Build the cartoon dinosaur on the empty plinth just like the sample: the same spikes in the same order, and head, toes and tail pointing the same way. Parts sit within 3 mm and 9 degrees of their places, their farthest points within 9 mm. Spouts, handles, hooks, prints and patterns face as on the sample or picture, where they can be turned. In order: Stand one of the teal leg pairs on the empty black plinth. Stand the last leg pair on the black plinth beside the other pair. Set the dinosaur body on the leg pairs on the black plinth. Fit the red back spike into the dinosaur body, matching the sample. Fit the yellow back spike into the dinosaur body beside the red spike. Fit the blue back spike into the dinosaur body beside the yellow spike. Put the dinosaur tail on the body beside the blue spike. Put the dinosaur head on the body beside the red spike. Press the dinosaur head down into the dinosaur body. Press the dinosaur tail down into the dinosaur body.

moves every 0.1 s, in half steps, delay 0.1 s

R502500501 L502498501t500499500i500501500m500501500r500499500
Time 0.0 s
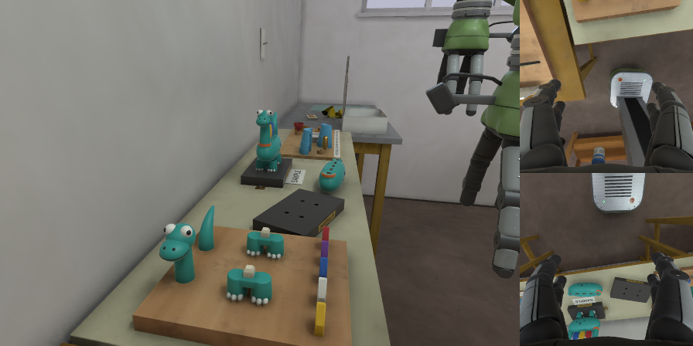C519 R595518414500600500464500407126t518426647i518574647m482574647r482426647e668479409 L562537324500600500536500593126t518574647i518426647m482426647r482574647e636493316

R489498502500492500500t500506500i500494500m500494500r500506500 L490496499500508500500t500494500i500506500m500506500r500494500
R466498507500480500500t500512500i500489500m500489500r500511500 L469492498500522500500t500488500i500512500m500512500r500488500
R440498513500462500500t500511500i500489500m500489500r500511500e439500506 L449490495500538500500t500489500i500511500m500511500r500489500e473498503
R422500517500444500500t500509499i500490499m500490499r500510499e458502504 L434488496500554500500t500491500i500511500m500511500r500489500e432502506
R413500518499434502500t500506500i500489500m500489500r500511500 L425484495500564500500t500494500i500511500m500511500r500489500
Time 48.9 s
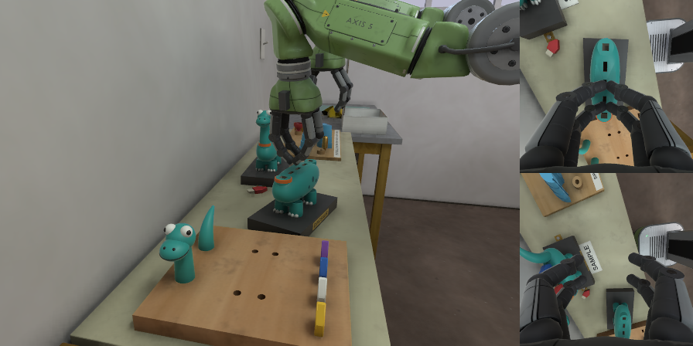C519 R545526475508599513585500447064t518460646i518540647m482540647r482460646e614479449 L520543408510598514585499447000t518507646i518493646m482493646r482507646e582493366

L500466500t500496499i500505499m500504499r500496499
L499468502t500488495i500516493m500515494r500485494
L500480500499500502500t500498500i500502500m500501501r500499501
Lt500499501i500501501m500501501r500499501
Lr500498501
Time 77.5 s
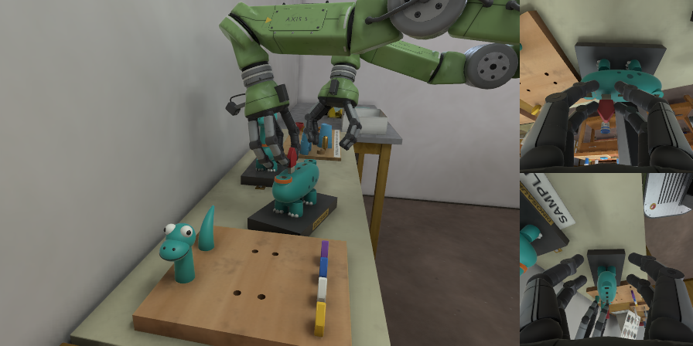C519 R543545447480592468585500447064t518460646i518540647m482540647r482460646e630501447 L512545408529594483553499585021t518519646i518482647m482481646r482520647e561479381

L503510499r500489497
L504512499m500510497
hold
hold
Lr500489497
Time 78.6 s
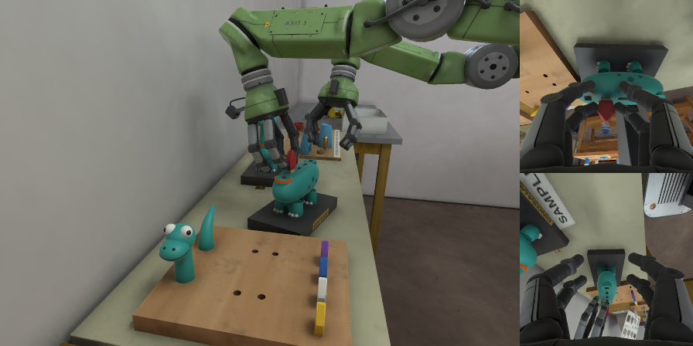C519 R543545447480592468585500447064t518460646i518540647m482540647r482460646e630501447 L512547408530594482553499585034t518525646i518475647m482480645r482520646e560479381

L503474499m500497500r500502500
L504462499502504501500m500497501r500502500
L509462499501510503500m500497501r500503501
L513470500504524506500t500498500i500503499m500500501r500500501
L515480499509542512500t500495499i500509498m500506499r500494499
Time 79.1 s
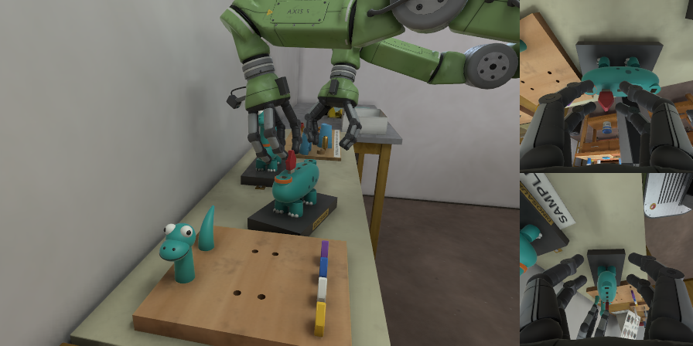C519 R543545447480592468585500447064t518460646i518540647m482540647r482460646e630501447 L512541408528594482556499583036t518526646i518474647m482476646r482523645e562476380

L515488499512556513500t500499500i500503500m500501500r500499500
L515492499514562514500i500498501m500498501r500503501
L513492498517564512500i500496501
L511494498520566509500e541536474
L510494497521568507500
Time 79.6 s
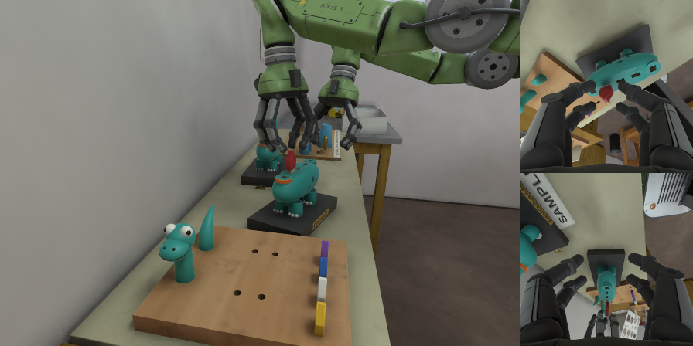C519 R544545447480592468585500447064t518460646i518540647m482540647r482460646e630501447 L515537408508598485588500547032t518524646i518476647m482476647r482523646e574485376

L510494497522568504500
L511494498521566501500
L510494497522566499500
L510494497522566497500
L510494497521564495500
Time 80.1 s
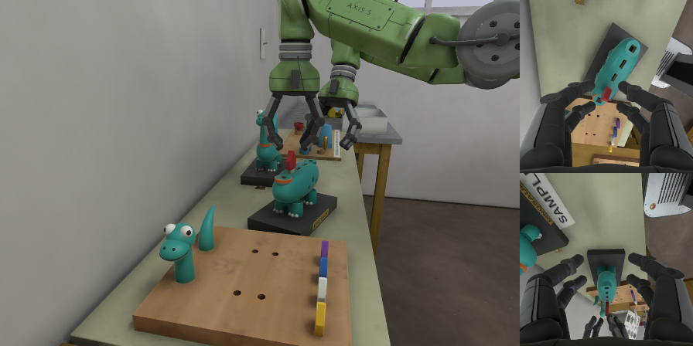C519 R543545447480592468585500447064t518460646i518540647m482540647r482460646e629501447 L517536408501600505598500482033t518524646i518475647m482476647r482524647e582493368

L510494497517554493500
L509496499513540494500
L506496500508526496500
hold
hold
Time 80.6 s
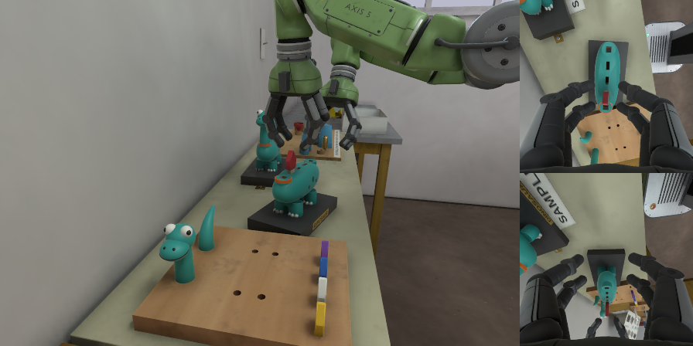C519 R543545447480592468585500447064t518460646i518540647m482540647r482460646e629501447 L519535408509599515585500448033t518524646i518475647m482476647r482524647e581493366

hold
L501500498t500496500i500505500m500505500r500495500
L499502497
L498500499t500496500i500505500m500505500r500495500
L500500500t500496500i500505500m500505500r500495500
L503506499498500499500t500496500i500505500m500505500r500495500
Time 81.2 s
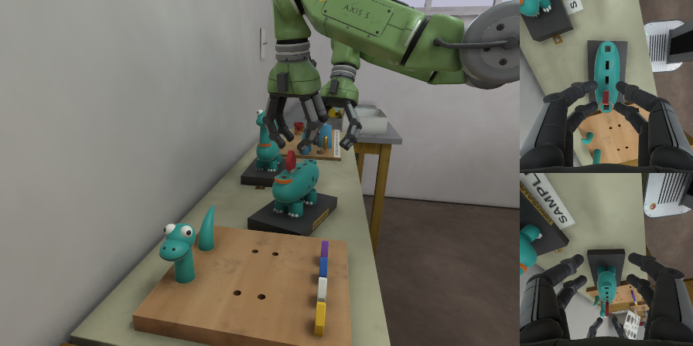C519 R543545447480592468585500447064t518460646i518540647m482540647r482460646e629501447 L518535408509598515585500447023t518520646i518480647m482481647r482519647e580493366

L504514499t500496500i500505500m500506500r500495500
L506516500t500496500i500505500m500506500r500495500
L507518498t500496500i500505500m500506500r500495500
L506516500t500496500i500505500m500506500r500495500
L506516500t500496500i500505500m500500499r500495500
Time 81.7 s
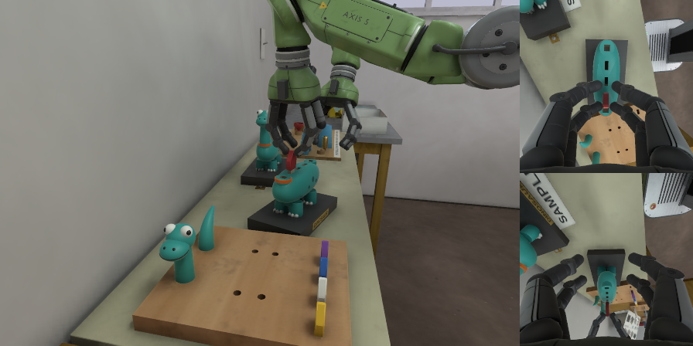C519 R543545447480592468585500447064t518460646i518540647m482540647r482460646e629501447 L519539408509599514585499447011t518514646i518487647m482488647r482513647e581495366

L507516498501500498500t500496500i500505500m500500499r500500499
L505516498t500496500i500505500r500500499
L503510497t500496501i500505500
L503504499t500496500i500503500m500501500
Lt500498499i500505498m500505498r500496499
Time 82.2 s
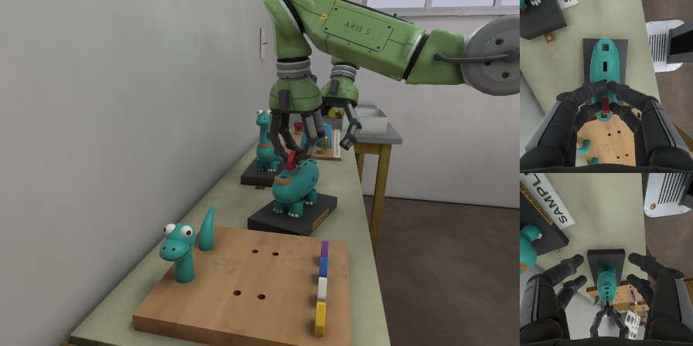C519 R543545447480592468585500447064t518460646i518540647m482540647r482460646e629501447 L520543408510598514585499447000t518508647i518494647m482487647r482512646e581497366

Lt500498498i500506497m500506498r500495498
Li500505497
Lt500501499i500501498m500503499r500499499
L503494499t500506500i500493500m500498500r500504500
L501482498t500509500i500488500m500495500r500507500
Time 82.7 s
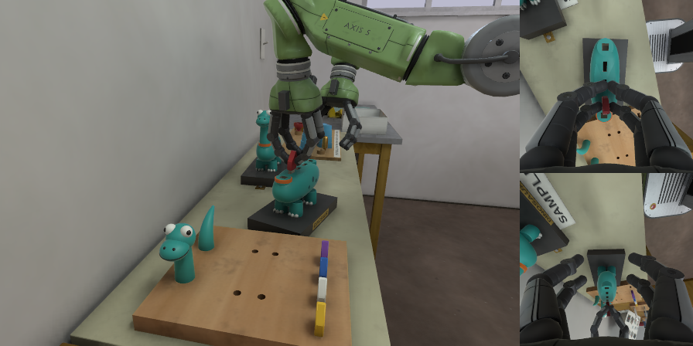C519 R543545447480592468585500447064t518460646i518540647m482540647r482460646e629501447 L520543408510598514585499447000t518509646i518494646m482487647r482512646e581497366

L500470500t500497501i500502501m500501500r500501501
L498462499499500502500t500496500i500504500m500501500r500501500
L498464499t500495500i500505500m500501500r500501500
L498476499t500494500i500505500m500499500
Lt500495498i500507497m500507497r500493498e495508502
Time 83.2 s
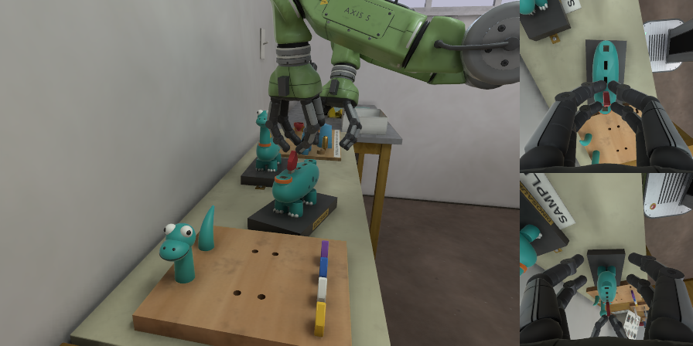C519 R543545447480592468585500447064t518460646i518540647m482540647r482460646e629501447 L519536408510599514585499447001t518509647i518493647m482486647r482515646e581493366

Lt500498500i500502500m500502500r500499500
Lt500497500i500502500m500504501r500497501
Lt500497500i500502500r500498501
Lm500504500r500496500
Lm500506500r500495500
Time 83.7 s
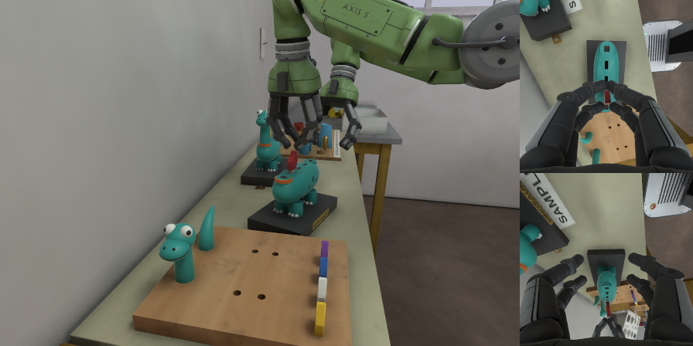C519 R543545447480592468585500447064t518460646i518540647m482540647r482460646e629501447 L519535408510599514585499447000t518506648i518493648m482490647r482512647e580493367

Lr500495500
L503500499r500496500
L505502498t500496498i500505498m500503498r500498499
L506504496502500501500t500495498i500508497m500506497r500496498
L505508498t500495498
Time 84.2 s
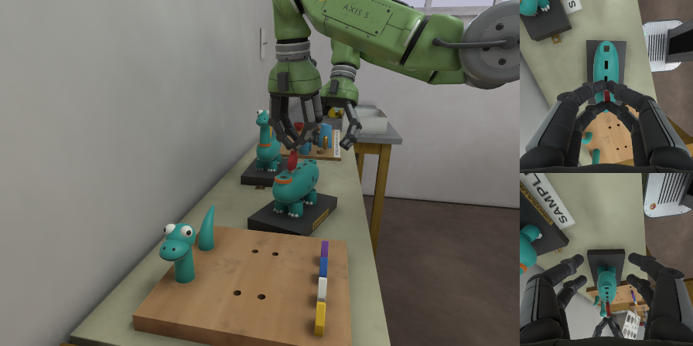C519 R543545447480592468585500447064t518460646i518540647m482540647r482460646e629501447 L519535408510599514585499447000t518506647i518493648m482494647r482508647e580493366

L504512499t500495498r500495498
L504518501i500508497m500505498
L503522503
L503524503i500507497
L503524503499500497500m500504499
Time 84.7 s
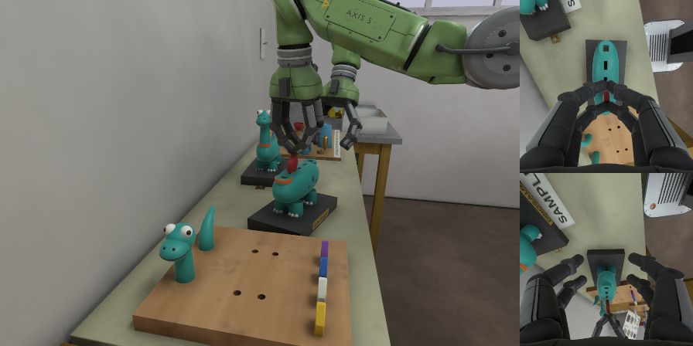C519 R544545447480592468585500447064t518460646i518540647m482540647r482460646e629501447 L519538408509598515585500447000t518506647i518494648m482496646r482508646e581495366

L506530500t500496498r500496499
L508536501i500506497m500504499
hold
L510534501m500503500r500497500
Lm500503500r500497500
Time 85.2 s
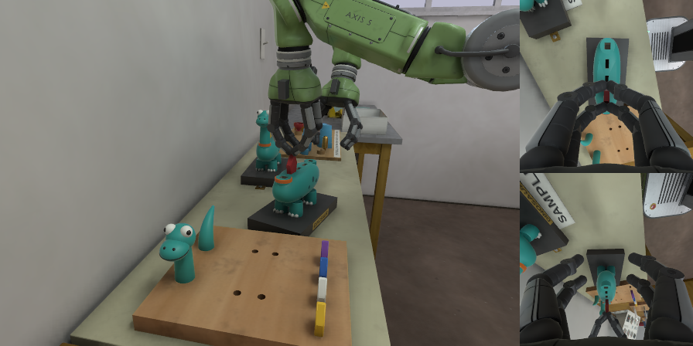C519 R544545447479592468585500447064t518460646i518540647m482540647r482460646e629501447 L519538408508599514585501447000t518506647i518494647m482496645r482508645e580496366

hold
L510530501t500497498i500505497r500498500
L506514500501500496500t500501498i500501498m500498501r500501501
L503498499500500500500t500503499i500498499m500496502r500502502
L501484492t500511500i500489500m500487502r500510502
L503474480503498499500t500514500i500485500m500482502r500513501
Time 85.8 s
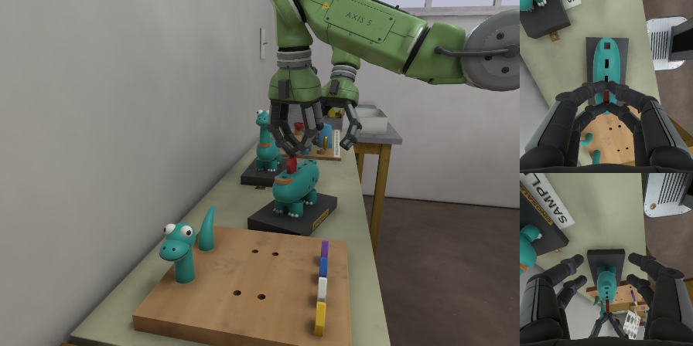C519 R543545447480592468585500447064t518460646i518540647m482540647r482460646e629501447 L519538408507599513585501447000t518508646i518493646m482495644r482509645e581495366

L505480451506496496500t500511500i500488501m500487501r500510501
L504496423508494494500t500502500i500496500m500496500r500503500
L501512405511490493500t500499500
L500520396513488492500t500501500
L501526394516488491500t500501500i500499500m500499500r500501500
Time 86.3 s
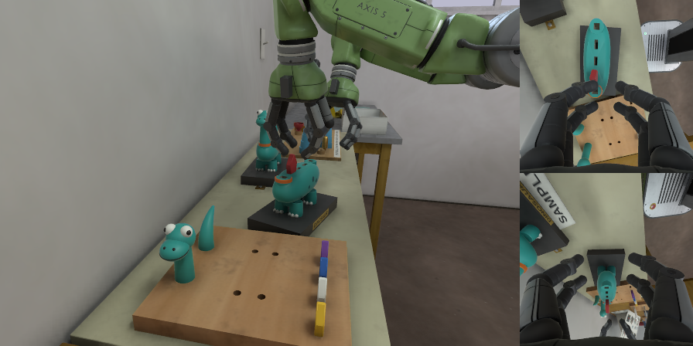C519 R544545447480592468585500447064t518460646i518540647m482540647r482460646e629501447 L519537391510597521588501452023t518519646i518481646m482480646r482519646e585495357

L501528394516486491500
L501528394516484491500i500499500m500500501r500501500
L501526394518484491500
L503526395518486491500i500501500m500501500r500499500
L503526395517486493500
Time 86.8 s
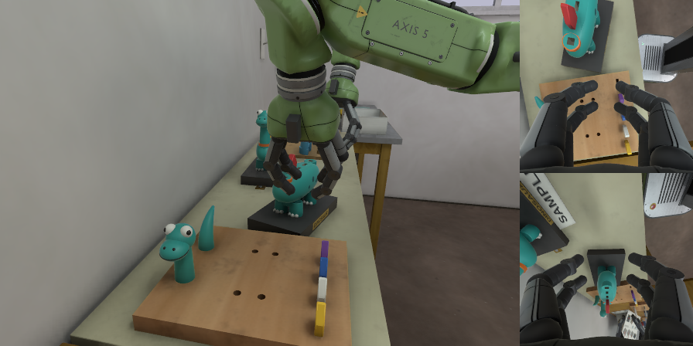C519 R543545447480592468585500447064t518460646i518540647m482540647r482460646e629501447 L519544363514591538593501464025t518520646i518480646m482480647r482520646e586496346

L502526397517486493500
L502528397517486495500e478490454
Re500508500 L503530401512488496500
L502534410510490497500
L502534435507494498500
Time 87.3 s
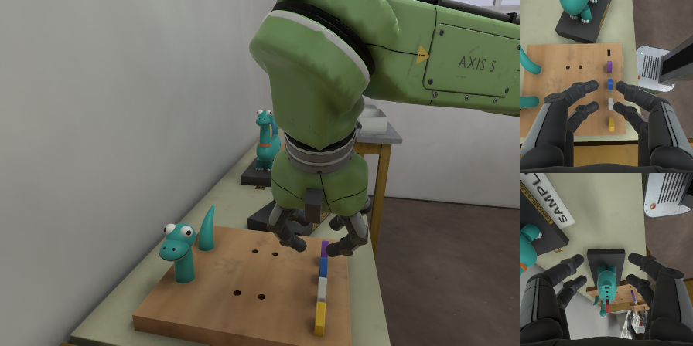C519 R543545447480592468585500447064t518460646i518540647m482540647r482460646e629501447 L519551337514584553597500475024t518520646i518481646m482481647r482519646e580495333

L502526463503496499500
L503516484500498500500
hold
hold
hold
